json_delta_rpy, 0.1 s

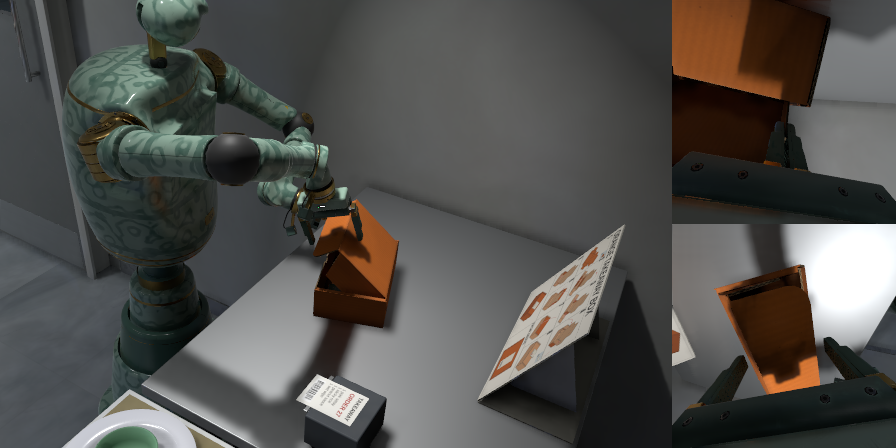R 481 -61 168, 28 13 -95, -96 0 -28, 106. L 494 84 118, 96 0 -29, -1 100 -1, 2. Base. Camera 675 -1262 980, -13 83 -54, 98 20 6

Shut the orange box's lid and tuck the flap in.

{"right": {"position": {"x": 1.6, "y": 0.0, "z": -1.3}, "rotation": {"roll": 0.1, "pitch": 1.5, "yaw": 0.0}}, "left": {"grip": 0.00}}
